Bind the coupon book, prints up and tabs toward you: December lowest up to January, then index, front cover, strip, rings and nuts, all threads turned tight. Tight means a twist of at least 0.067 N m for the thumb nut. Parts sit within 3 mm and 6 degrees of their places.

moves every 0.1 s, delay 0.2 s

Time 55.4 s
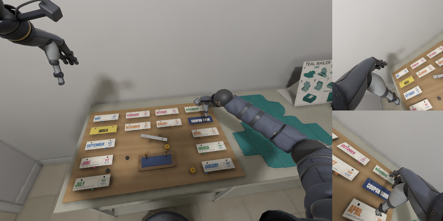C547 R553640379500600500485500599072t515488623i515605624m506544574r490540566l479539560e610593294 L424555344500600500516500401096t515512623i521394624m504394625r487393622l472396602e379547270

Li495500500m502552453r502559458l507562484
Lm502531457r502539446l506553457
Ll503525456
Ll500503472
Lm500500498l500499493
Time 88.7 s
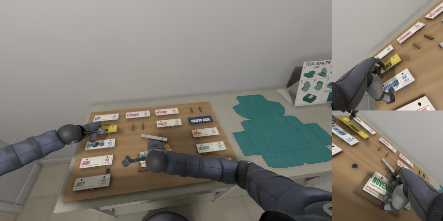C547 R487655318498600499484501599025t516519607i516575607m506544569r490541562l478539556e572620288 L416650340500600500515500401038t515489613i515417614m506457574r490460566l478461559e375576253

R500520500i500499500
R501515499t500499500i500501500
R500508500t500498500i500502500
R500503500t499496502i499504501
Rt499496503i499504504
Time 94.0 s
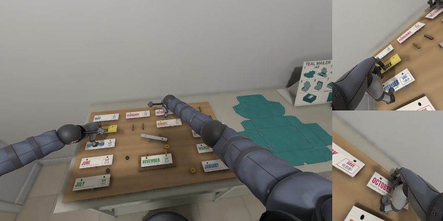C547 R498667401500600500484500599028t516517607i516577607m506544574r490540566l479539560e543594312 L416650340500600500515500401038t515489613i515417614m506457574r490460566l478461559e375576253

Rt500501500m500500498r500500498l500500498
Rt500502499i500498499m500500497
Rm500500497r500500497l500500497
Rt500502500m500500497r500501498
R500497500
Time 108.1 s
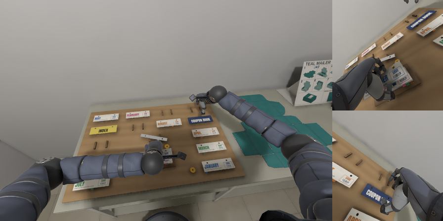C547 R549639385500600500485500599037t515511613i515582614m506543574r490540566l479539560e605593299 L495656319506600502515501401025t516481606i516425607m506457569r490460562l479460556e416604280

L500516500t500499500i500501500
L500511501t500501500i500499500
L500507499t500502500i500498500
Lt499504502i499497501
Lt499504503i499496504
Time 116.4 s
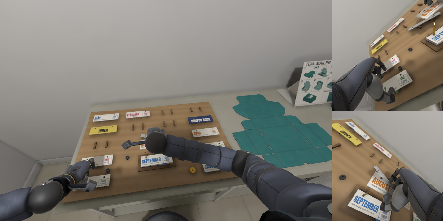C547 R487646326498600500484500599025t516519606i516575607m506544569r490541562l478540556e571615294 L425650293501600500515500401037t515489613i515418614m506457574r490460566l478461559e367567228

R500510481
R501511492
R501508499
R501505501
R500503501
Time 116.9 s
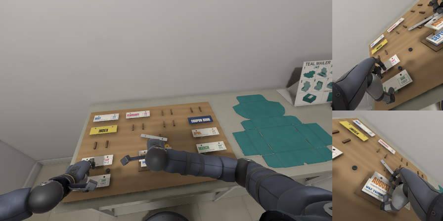C547 R487651318498600499484501599025t516519606i516575607m506544569r490541562l478540556e572619290 L425650293501600500515500401037t515489613i515418614m506457574r490460566l478461559e367567228

R500503500
R500503500
R500504500t501501500r500500499
R500504500
R500504500
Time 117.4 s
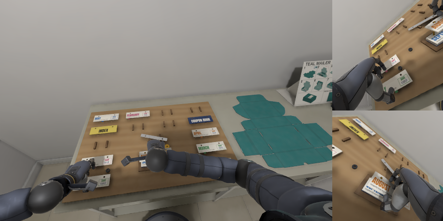C547 R487652318498600499484501599025t516519606i516575607m506544569r490541562l478540556e572619289 L425650293501600500515500401037t515489613i515418614m506457574r490460566l478461559e367567228

hold
hold
hold
R501505500
R501510500500500501500
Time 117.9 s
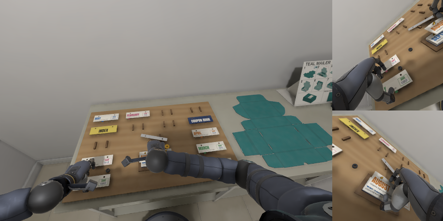C547 R487654318498600499484501599025t517519607i516575607m506544569r490541561l478540556e572619289 L425650293501600500515500401037t515489613i515418614m506457574r490460566l478461559e367567228

R500515500
R500516500
R500514500i500499500
R500511500t500499500i500501500
Rt499498501i500502500
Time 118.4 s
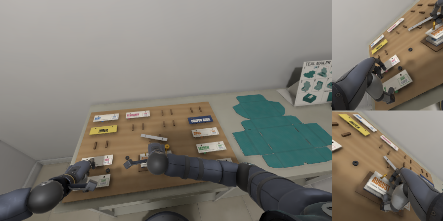C547 R487661318497600499484501599026t517519607i516575607m506544569r490541561l478540556e573621286 L425650293501600500515500401037t515489613i515418614m506457574r490460566l478461559e367567228

R500502499t499496502i499504501
Rt499496503i499504504
Rt499495505i499505506m500500502r500500502l500500501
Rt499496504m500500503l500500502
Rm500500504
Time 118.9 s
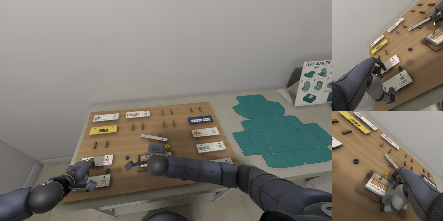C547 R487662318497600499484501599033t516513610i515581611m506544570r490541562l478540556e573621286 L425650293501600500515500401037t515489613i515418614m506457574r490460566l478461559e367567228

Rr500500502
Rr500500502l501500501
Rm500500501r500500502
hold
Rl500499501
hold
R500499500 L500501500
R500493500e501497505 L500505499
R500484500 L501511499
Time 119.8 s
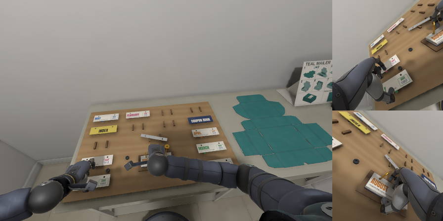C547 R487662318497600499484501599037t515511613i515582614m506543574r490541565l478539559e573621286 L425650293501600500515500401037t515489613i515418614m506457574r490460566l478461559e367567228

R500475500 L501518500
R501467501 L501523500
R508462505 L500525499
R516462510e510488514 L500524500
R529477517e525486510 L500519500
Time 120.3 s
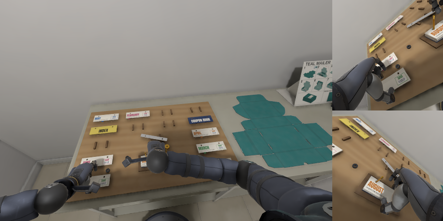C547 R487650318496600499484501599037t515511613i515582614m506543574r490541565l478539559e573618290 L425659292501600500515500401037t515489613i515418614m506457574r490460566l478461559e369572231

R540495523e538486502 L501513500t501496495i501504494
R545505527e543486496 L501508500t501495494i501505494
R545506527500500499500e542485494 L501505500i501504495
R545506526e540483493 L500504500t500496497i500504498
R544506526e538482492 L499504500t500496499i500504500
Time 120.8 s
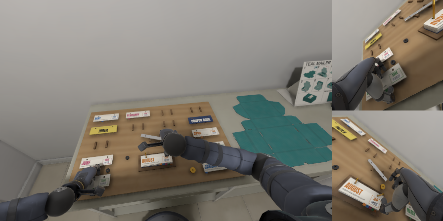C547 R505643329497600499484501599037t515511613i515582614m506543574r490541565l478539559e591611291 L425667292501600500515500401031t516485608i516422608m506457574r490460566l478461559e370576233

R544506527501501499500e535481491 Lt500499500i500502500
R545506527 Lt500499500m500500498r500500498l501500499
R545506527 Lm500500497r500500497l501499498
R544506527 Lm500500497
R543506527500500499500 Lm500500497r500499498l500499498
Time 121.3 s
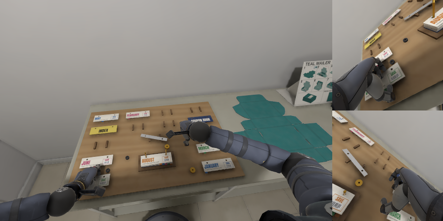C547 R529647344499600499485500599037t515511613i515582614m506543574r490541565l478539559e609601287 L425668293501600500515500401028t516483607i516423608m506457573r490460565l479461559e370576233

R542505526
R537505523
R531504519
R523503514501500499500
R516502510e506492500
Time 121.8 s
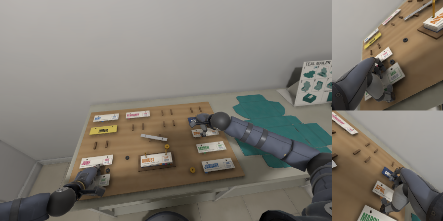C547 R550650358499600499485501599037t515511613i515582614m506543574r490541565l478539559e618593284 L425668293501600500515500401028t516483607i516423608m506457570r490459562l479460556e370576233

R508501505
R503500502
hold
hold
hold
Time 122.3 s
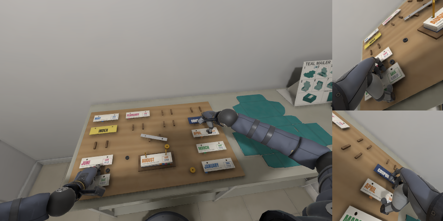C547 R556650362500600500485500599037t515511613i515582614m506543574r490541565l478539559e620591284 L425668293501600500515500401028t516483607i516423608m506457570r490459562l479460556e370576233

hold
R498500500
hold
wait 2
L500499500
L500496500
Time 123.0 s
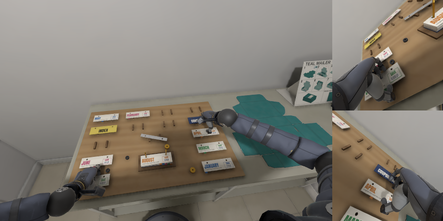C547 R555650362500600500485500599037t515511613i515582614m506543574r490541565l478539559e620591284 L425668293501600500515500401028t516483607i516423608m506457570r490459562l479460556e370576233

L499489500
L499481500t500498500i501504499r500500499
L500470500
L503461500
L512456502t500498499
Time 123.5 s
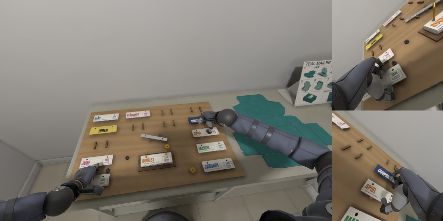C547 R555650361500600500485500599037t515511613i515582614m506543574r490541565l478539559e620591284 L425663292501600500515500401028t516483607i516424608m506457570r490459562l479460556e369574231

L523456504e501495511
L538469506e508514531
L550485508e517532548
L556497509e527543556
L557501510500499501500e536545558
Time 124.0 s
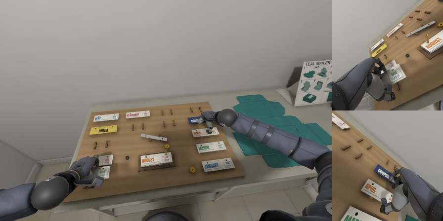C547 R555650362500600500485500599037t515511613i515582614m506543574r490541565l478539559e620591284 L437642295501600500515500401027t516482607i517425608m506457570r490459562l479460556e371575241

L556503509e544543554
L555503508e548538547
L550503507e546531538
L543502506e541523529
L532501505e531515520
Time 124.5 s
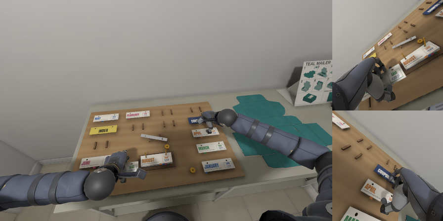C547 R555650361500600500485500599037t515511613i515582614m506543574r490541565l478539559e620591284 L467643300500600500516500401027t516482607i517425608m506457570r490459562l479460556e392595267

L521501504
L510501502
L503500500
hold
hold
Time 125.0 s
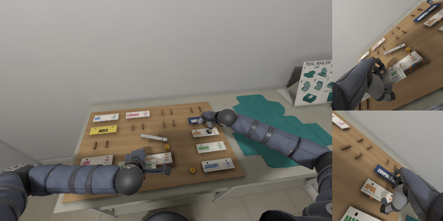C547 R555650361500600500485500599037t515511613i515582614m506543574r490541565l478539559e619591284 L479644302500600500516500401027t516482607i517425608m506457570r490459562l479460556e402600274

L504501504500500499500
L510502509499500498500
L517504514499500498500
L521505518499500498500
L526505523499499497500e521503514
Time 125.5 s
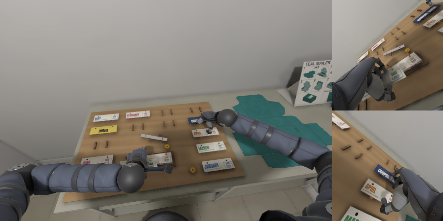C547 R555650362500600500485500599037t515511613i515582614m506543574r490541565l478539559e620591284 L482644305501600499516499401027t516482607i517425608m506457570r490459562l479460556e405601276

L528506525499499496500e523502514
L525507522499500496500e520502511
L520507518499500497500
L511507512499500498500
L504508507
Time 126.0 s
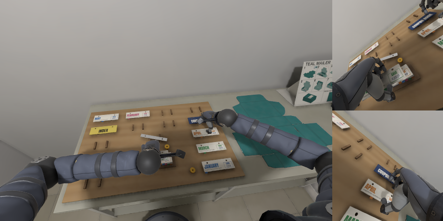C547 R555650361500600500485500599037t515511613i515582614m506543574r490541565l478539559e619591284 L495648316507600497517496402027t516482607i517425608m506457570r490459562l479460556e416603282

L500507503
L499504500
L499503500
L500503500
L500504500
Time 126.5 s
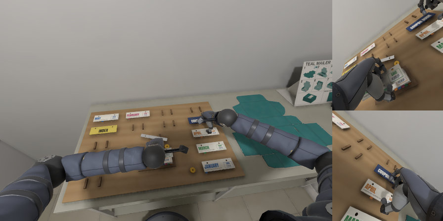C547 R555650362500600500485500599037t515511613i515582614m506543574r490541565l478539559e620591284 L497651319508600496517495402027t516482607i517425608m506457570r490459562l479460556e417604282

L500504499
L499504499
L499504500
L500503500
hold
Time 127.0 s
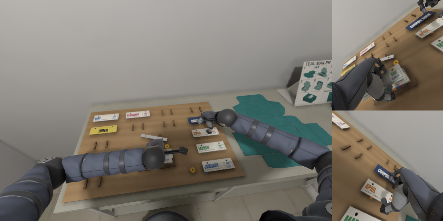C547 R555650361500600500485500599037t515511613i515582614m506543574r490541565l478539559e620591284 L497653319508600496517495402027t516482607i517425608m506457570r490459562l479460556e417604281

hold
hold
L500507500
L500515500t500499500i500502500
L500519500500500499500i500501500
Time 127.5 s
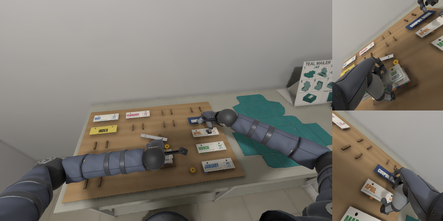C547 R555650361500600500485500599037t515511613i515582614m506543574r490541565l478539559e620591284 L497655319508600496517495402027t516482607i517425608m506457570r490459562l479460556e417605280

L500517500t500501500i500499500
L499510500t499502500i500498499
Lt499504502i499497501
Lt499505505i499495505m500500501
Li499495506m500500502r500500502l500500501
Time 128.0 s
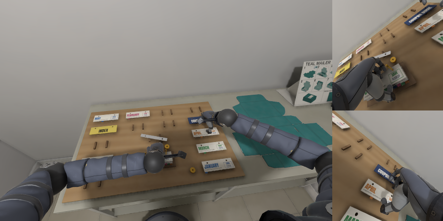C547 R555650361500600500485500599037t515511613i515582614m506543574r490541565l478539559e620591284 L497661320509600497517495402030t516484607i516423608m506457570r490459562l479460556e417607278

Lm500500503l500500502
Lt500501502m500500503
Lr500500502
Lm500500502l500501501
hold
Lr500501501
Lr500501501l501500501
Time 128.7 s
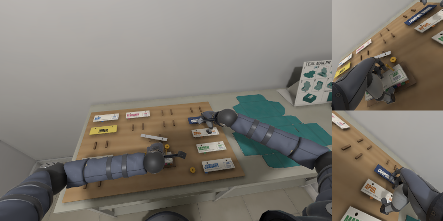C547 R555650361500600500485500599037t515511613i515582614m506543574r490541565l478539559e620591284 L497661319509600496517495402037t515488613i515417613m506457574r490460566l479461559e417607278

hold
L500499500
L500492500e499495504
L500483500e498493507
L500472500e498491508
L497465500e496489509
L486463500e487485506
L472469499500500501500e475483499
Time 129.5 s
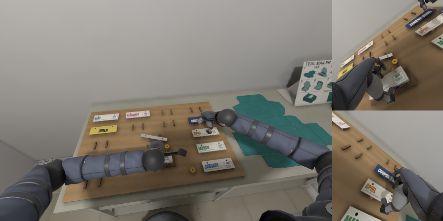C547 R555650361500600500485500599037t515511613i515582614m506543574r490541565l478539559e620591284 L497652319509600497517495402037t515488613i515417613m506457574r490460566l479461560e416603281

L458484499501500502500e463484488
L449499498501501502500e455485478
L445506498e453484471
L445507499500500502500e454483468
L446507499501500502500e459480467
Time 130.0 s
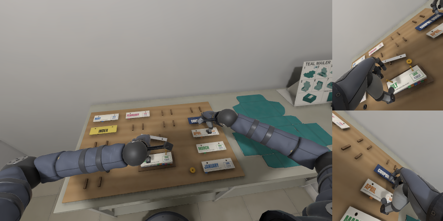C547 R555650361500600500485500599037t515511613i515582614m506543574r490541565l478539559e620591284 L480643319507600498517497401037t515488613i515417613m506457574r490460566l479461560e402597277

L446507498501500502500
L445507498501501502500
L445507499
L446507499500500502500
L447506499501500502500
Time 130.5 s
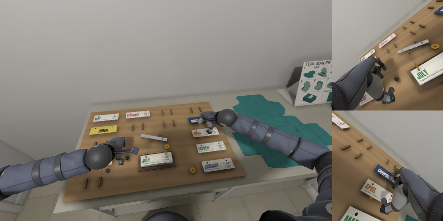C547 R555650362500600500485500599037t515511613i515582614m506543574r490541565l478539559e620591284 L448647317503600499516498401037t515488613i515417613m506457574r490460566l479461560e378584254

L453505499e483476472
L460505499501500501500
L471504499500500501500
L480503499500500501500
L490501500
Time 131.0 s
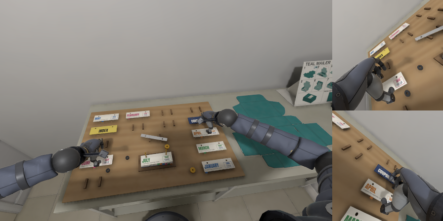C547 R555650362500600500485500599037t515511613i515582614m506543574r490541565l478539559e620591284 L423650316501600500515500401037t515488613i515417613m506457574r490460566l479461560e370573240

hold
hold
hold
L501505500
L500511500
L500519500
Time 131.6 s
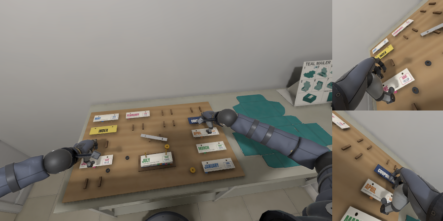C547 R555650361500600500485500599037t515511613i515582614m506543574r490541565l478539559e620591284 L419650316500600500515500401037t515488613i515417613m506457574r490460566l479461560e369572238

L500524500
L500525499
L500523499
L500518500
L501513500t500497495i500504494
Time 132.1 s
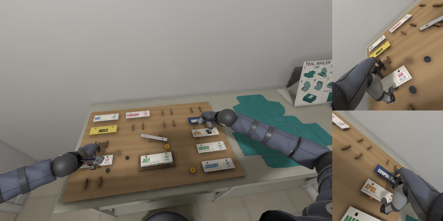C547 R555650361500600500485500599037t515511613i515582614m506543574r490541565l478539559e620591284 L419662316500600500515500401037t515488613i515417613m506457574r490460566l479461560e372578240

L500509500t501495494i501505494
L500506500i501505495
L500504500t501497497i501504499
L500504500t500496499i500504500
Lt500498500i500501500
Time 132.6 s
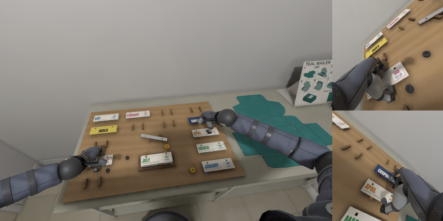C547 R555650361500600500485500599037t515511613i515582614m506543574r490541565l478539559e620591284 L419667316500600500515500401029t516484607i516423608m506457574r490460566l479461560e373581241

Lt500498500i500501499m500500498r500499498l500500498
Lt500497499i500502499m500500497r500500497
Lm500500497l500500497
Lm500500497r500500498
L500498499
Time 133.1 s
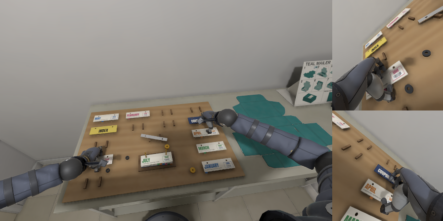C547 R555650361500600500485500599037t515511613i515582614m506543574r490541565l478539559e620591284 L420668316500600500515500401027t516482607i516424607m506457572r490460564l479461558e373581241

L500494500t500499500
L500489500
L500483500
L500475500e495485499
L501467501
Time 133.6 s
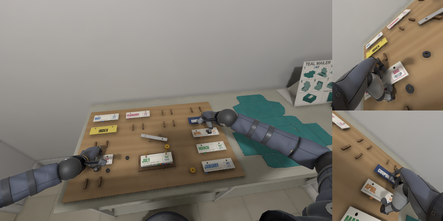C547 R555650361500600500485500599037t515511613i515582614m506543574r490541565l478539559e620591284 L420665316500600500515500401027t516482607i516424607m506457570r490460562l479461556e372579240

L506460501
L514457502
L528465505
L541477508
L548490509e518519539
